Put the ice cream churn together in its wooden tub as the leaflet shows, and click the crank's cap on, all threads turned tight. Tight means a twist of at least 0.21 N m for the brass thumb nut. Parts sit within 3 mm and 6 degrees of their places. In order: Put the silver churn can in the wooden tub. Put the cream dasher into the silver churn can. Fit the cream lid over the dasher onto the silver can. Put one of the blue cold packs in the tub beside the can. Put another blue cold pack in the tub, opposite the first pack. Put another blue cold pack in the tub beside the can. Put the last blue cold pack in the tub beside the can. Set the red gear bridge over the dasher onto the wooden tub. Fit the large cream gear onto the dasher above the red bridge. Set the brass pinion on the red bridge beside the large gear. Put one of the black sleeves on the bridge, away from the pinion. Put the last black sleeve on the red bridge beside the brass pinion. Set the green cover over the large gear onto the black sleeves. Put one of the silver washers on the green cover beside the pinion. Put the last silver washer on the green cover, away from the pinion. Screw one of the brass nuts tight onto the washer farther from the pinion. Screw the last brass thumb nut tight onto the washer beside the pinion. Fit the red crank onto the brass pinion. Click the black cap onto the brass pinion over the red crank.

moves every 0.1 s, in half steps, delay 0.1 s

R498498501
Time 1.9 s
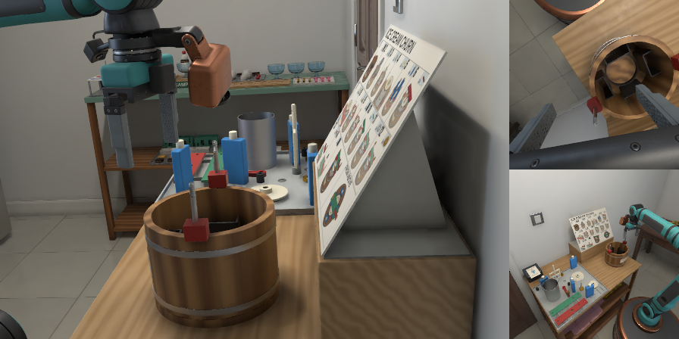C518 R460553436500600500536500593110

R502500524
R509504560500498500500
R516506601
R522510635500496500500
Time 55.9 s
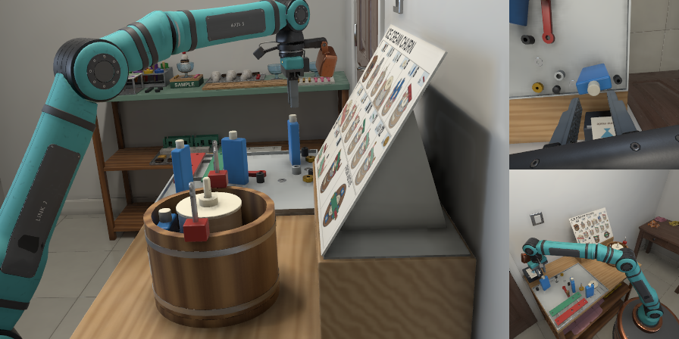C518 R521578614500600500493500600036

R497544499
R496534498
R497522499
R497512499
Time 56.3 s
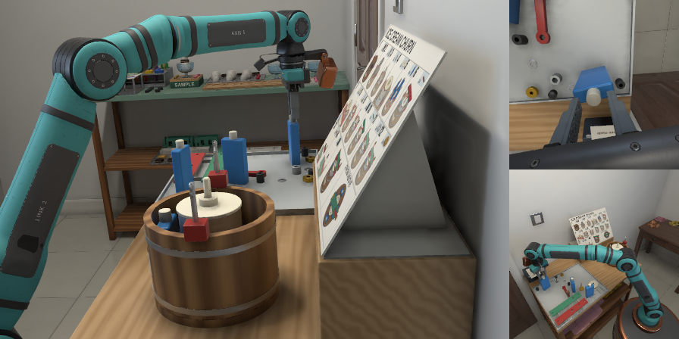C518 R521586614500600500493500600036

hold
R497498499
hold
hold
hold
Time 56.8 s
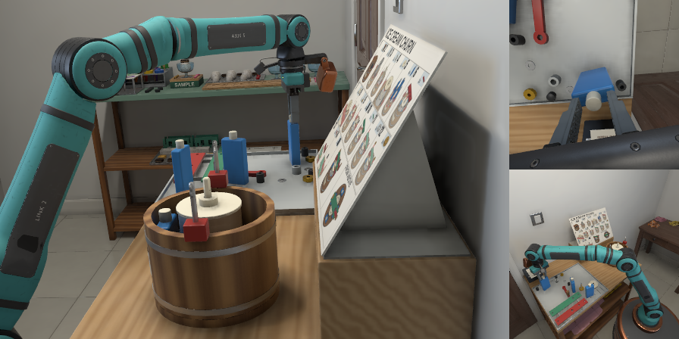C518 R521587614500600500493500600036

R497496499500500500464
hold
hold
hold
R498492497
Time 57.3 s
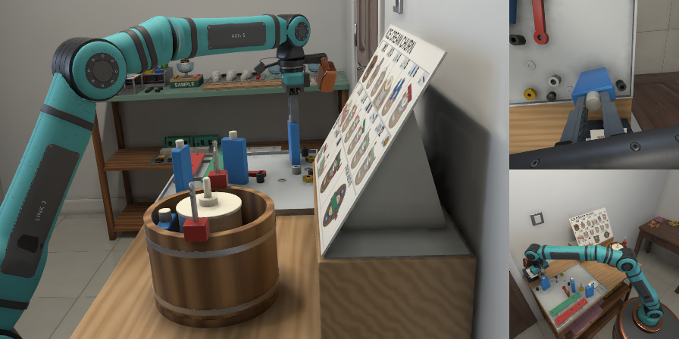C518 R521587614500600500493500600019

R495468482
R492440461
R487426420500502500500
R481434382500504500500
R477448354
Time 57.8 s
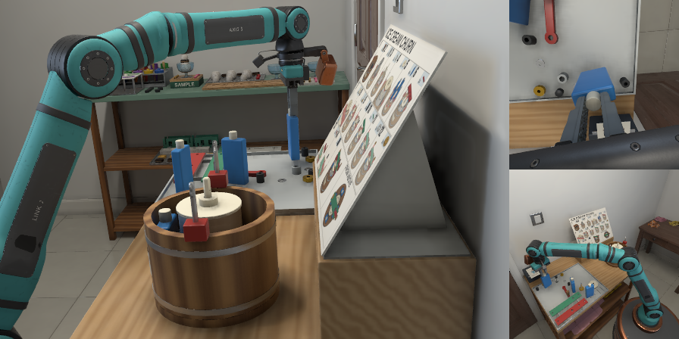C518 R520581609500600500493500600019

R475456344500504500500
R474456342500504500500
R475458344500504500500
R474458342500504500500
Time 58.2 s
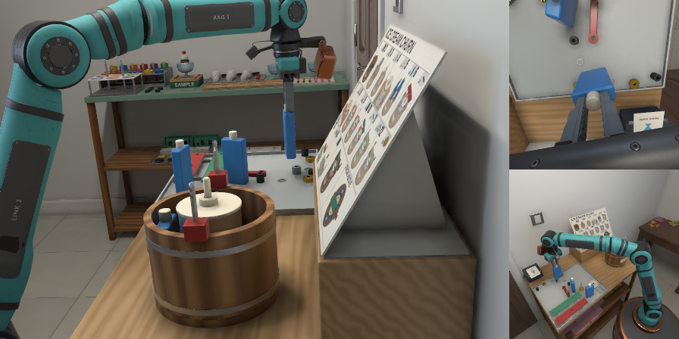C518 R516573584500600500495500600019

R474458342499504498500
R474456342499504498500
R475456344497504499500
R475456344498504501500
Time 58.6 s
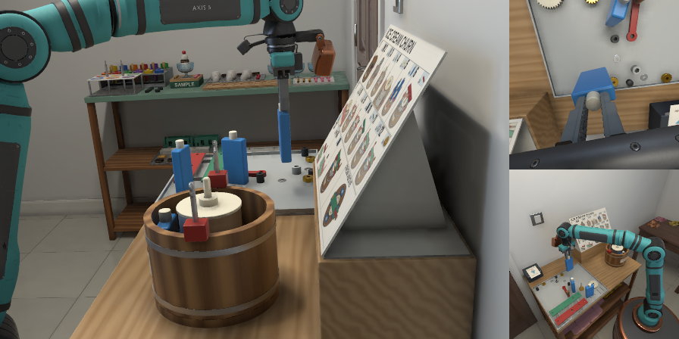C518 R512567558500600501498499600019

R475458344498504501500
R475458344500504500500
R474458342500504500500
R474456342500504500500
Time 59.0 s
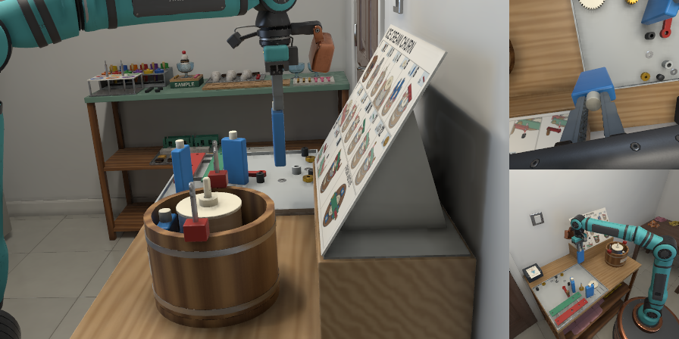C518 R508560532500600500500500600019

R476458341499504498500
R477456343497504499500
R476458341497504499500
R476458341498504501500
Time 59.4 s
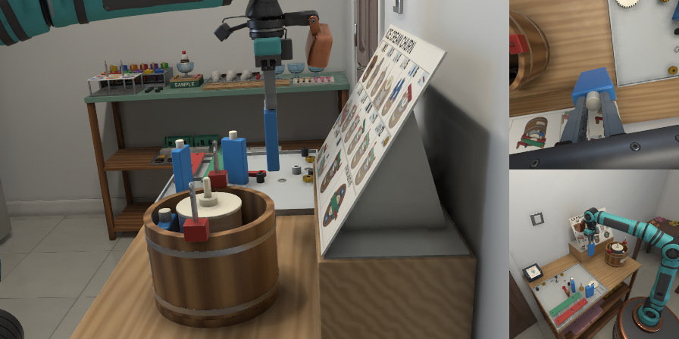C518 R504554506500600501502499600019

R476458341500504500500
R474456342500504500500
R475458344500504500500
R477460343497506499500
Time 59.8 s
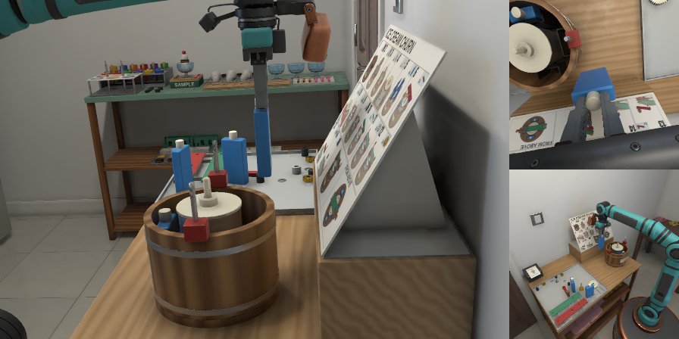C518 R500547480500600501505499600019

R478468349
R483496381
R488526422
R493534463
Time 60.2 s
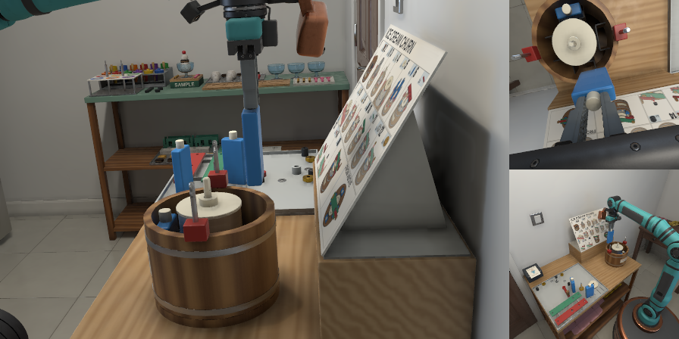C518 R496543455501600500507500600019

hold
R498504497
hold
hold
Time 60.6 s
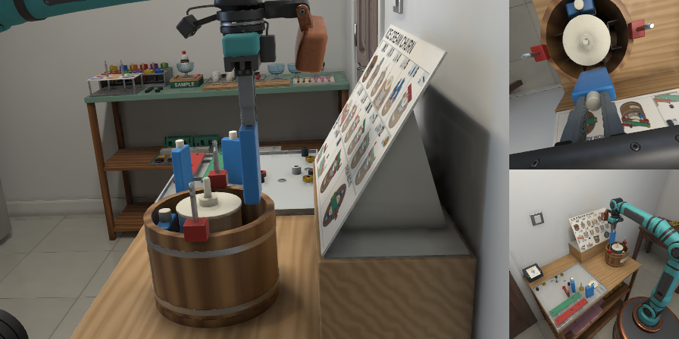C518 R496547451500600500507500600019

hold
hold
R498498501
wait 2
R498506501501502502500
R498516501
R498524501
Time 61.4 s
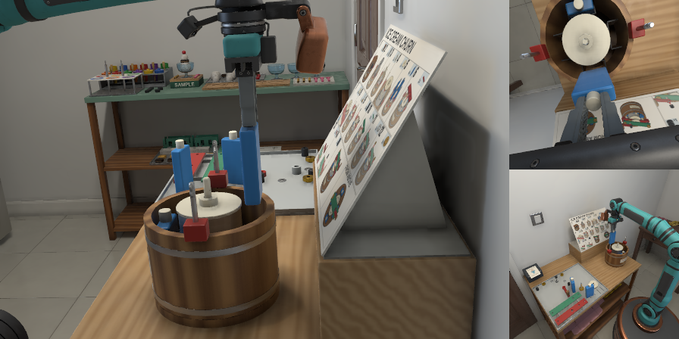C518 R496548451500600500508500600019

R498526501
R498534501
R500544500
R500558500
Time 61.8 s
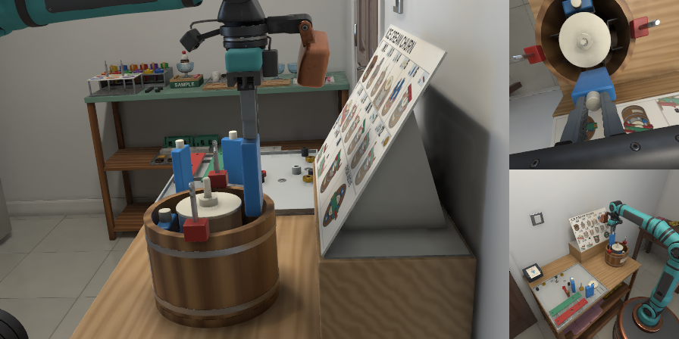C518 R496553451500600500508500600019

R500564500
R500556500
R498540501
R497520499
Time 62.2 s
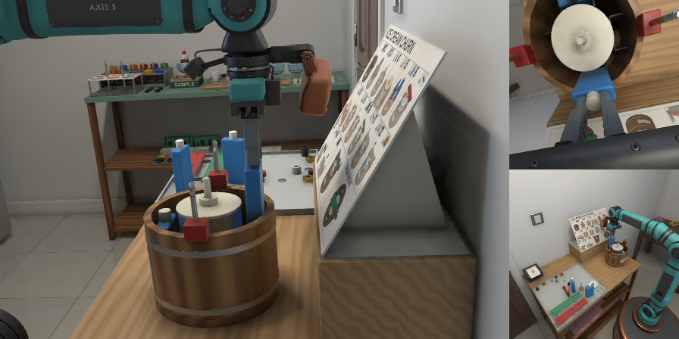C518 R496564451499600500508500600019

R497506499
hold
hold
R498520501
R497542499
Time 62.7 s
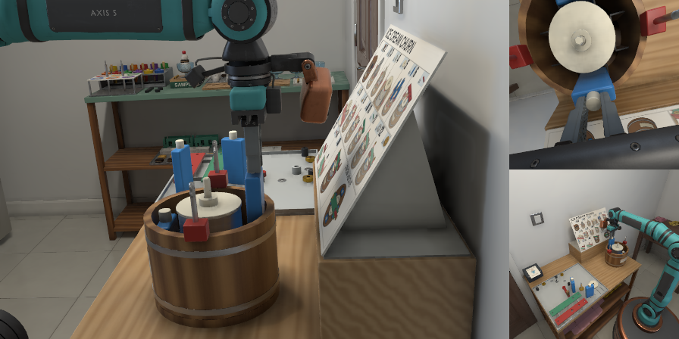C518 R496566451499600500508500600019

R496564500
R496570500
R496570500
R496564500
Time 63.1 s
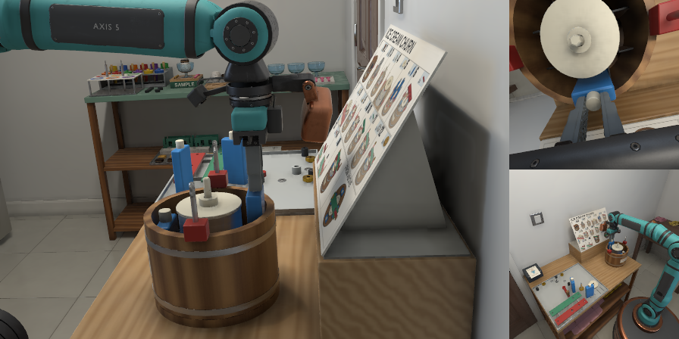C518 R496575451499600500508500600019

R497550499
R498536501
R498518501
hold
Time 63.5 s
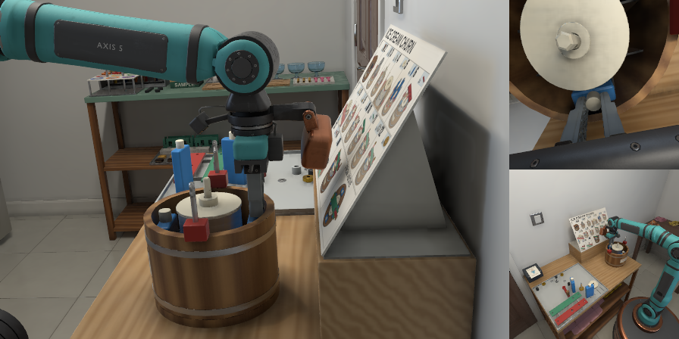C518 R496585451499600500508500600019

hold
hold
R499502498500500500515
hold
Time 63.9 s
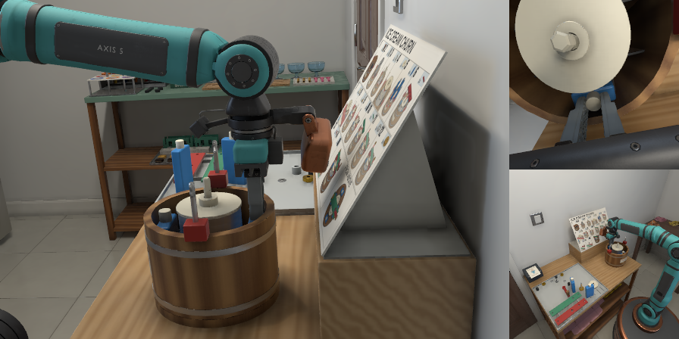C518 R496585451500600500508500600019

R497500499
hold
R497488502
R498462501
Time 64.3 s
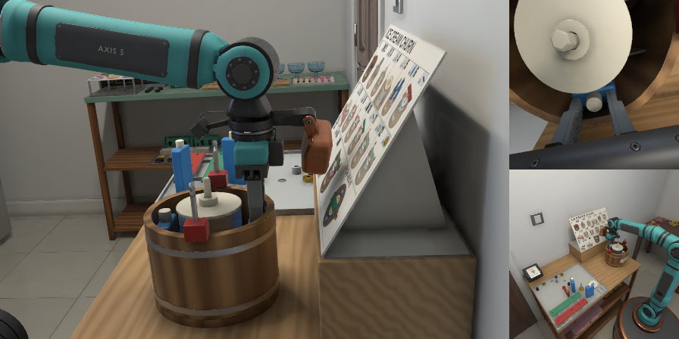C518 R496586451500600500508500600034

R498426504
R491386517
R483364535502502499500
R472368564502504499500
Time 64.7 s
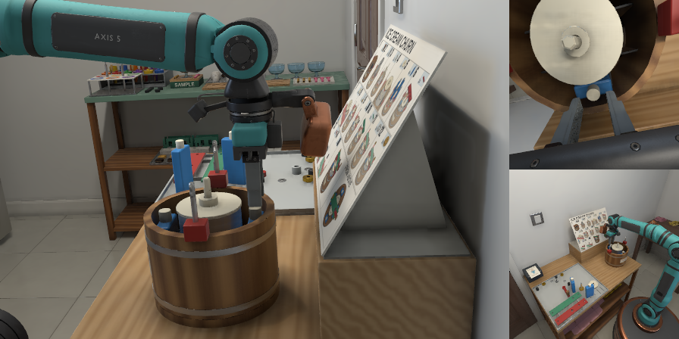C518 R496577452500600500508500600034

R460388592500506500500
R448424619500506500500
R442458637500506500500
R440490645500508500500
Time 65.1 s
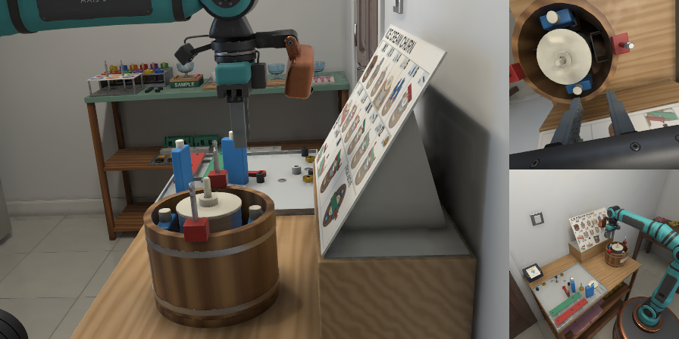C518 R491557465500600500511500599034

R439510648500508500500
R437522648501508502500
R437524648503508501500
R437526648503508501500
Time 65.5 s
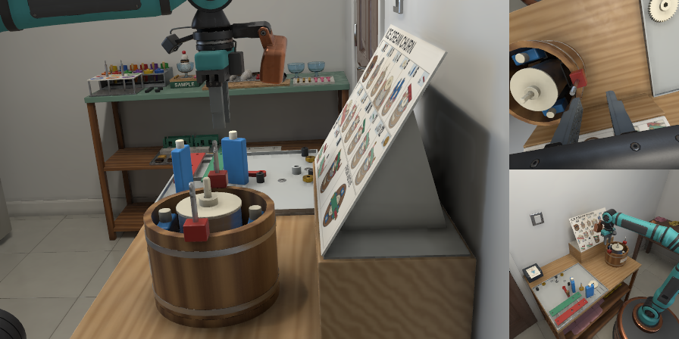C518 R481557489500600499515501599034

R437526648502508499500
R437528648502508499500
R437528648502508499500
R437528648503508501500
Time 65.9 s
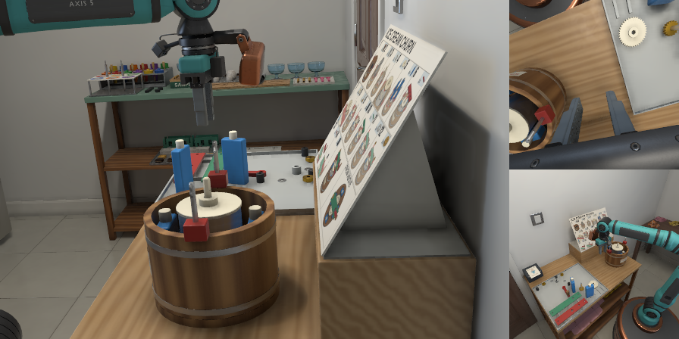C518 R471561514500600499519501598034

R437526648503508501500
R436526647501508502500
R436526647501508502500
R439528648503508501500
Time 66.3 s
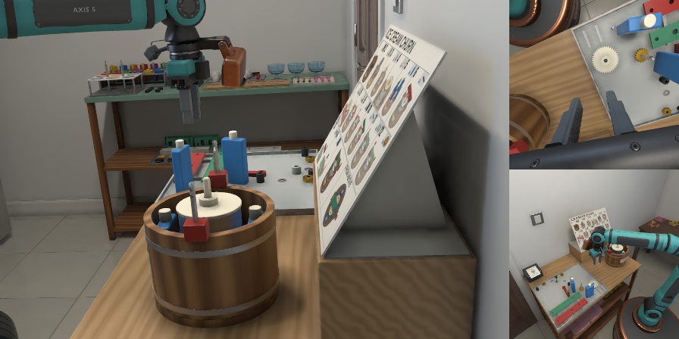C518 R462566538500600499524501597034

R442532641503508501500
R451546613
R466558577
R482548540
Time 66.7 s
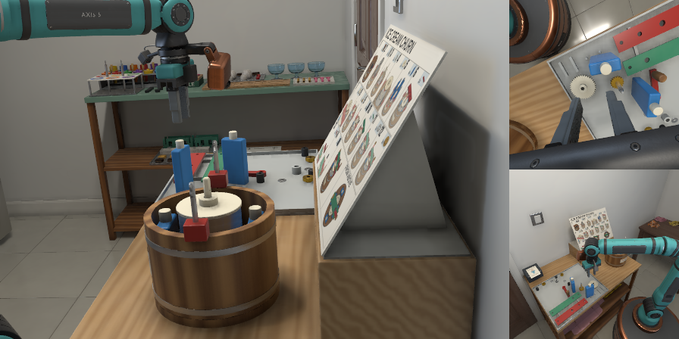C518 R453571562500600499528501596034

R491528517
hold
hold
hold
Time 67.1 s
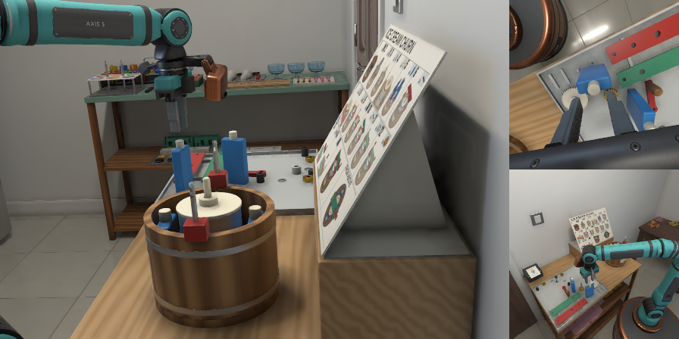C518 R450577567500600500528500596034

hold
R497518499500502500503
R497536499
R497548499
R497544499499502498500
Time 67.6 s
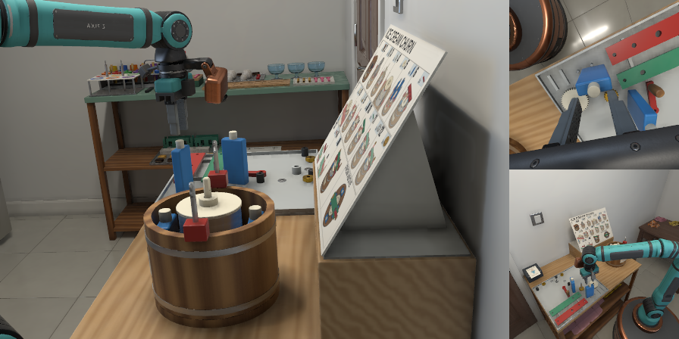C518 R450580567500600500529500596037

R497534499
R497524499
R497514499
hold
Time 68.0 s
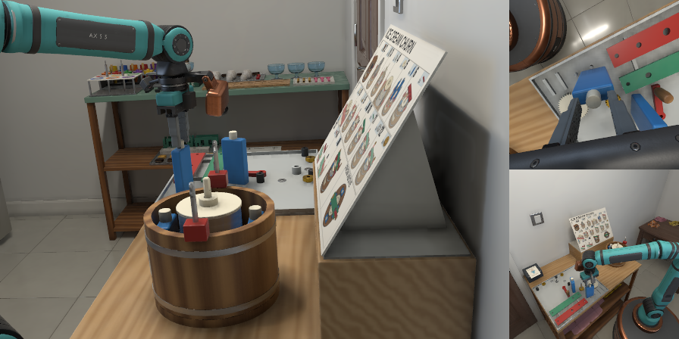C518 R450587567500600500530500595037

hold
hold
hold
R499496498500500500463
hold
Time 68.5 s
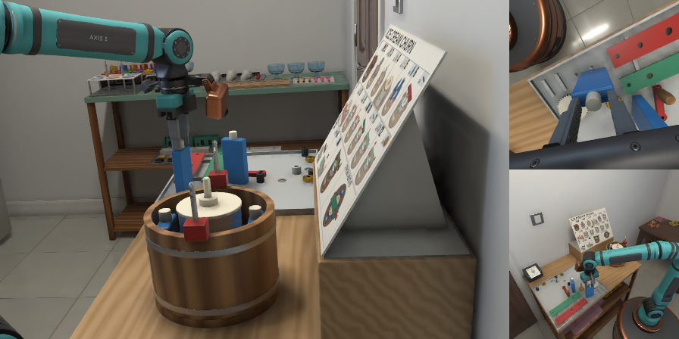C518 R450588567500600500530500595037

hold
R497498499
R497478499
R496442498
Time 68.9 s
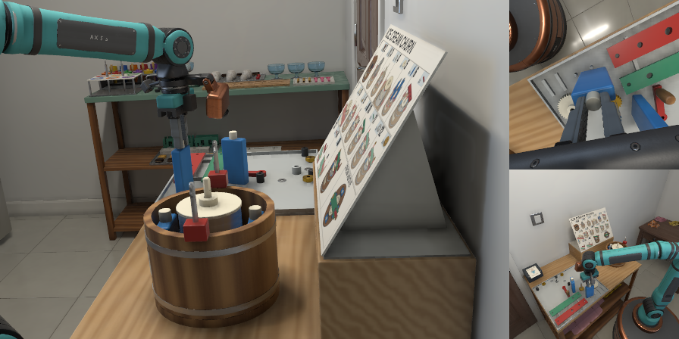C518 R451588567500600499530500595019

R504408475502510499500
R516392436502526499500
R528396396500540500500
R536402374500550500500
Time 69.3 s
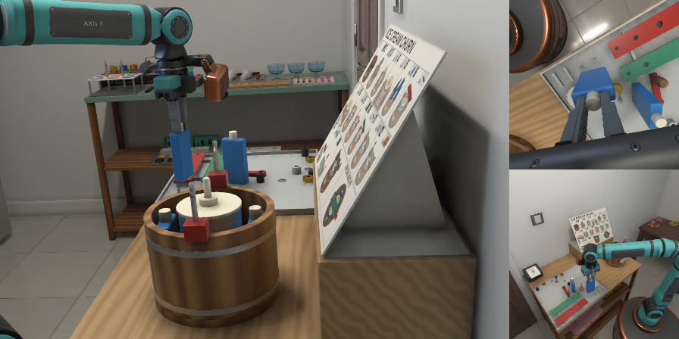C518 R452574561500600500537500593019

R538406365500552500500
R539408363500554500500
R538408361500554500500
R538410361497556499500
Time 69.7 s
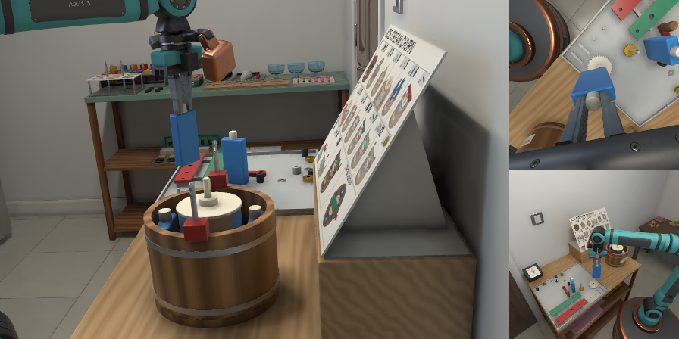C518 R459559539500600501563499578019

R538408361497556499500
R538408361497556499500
R539408363498554501500
R539410363498554501500
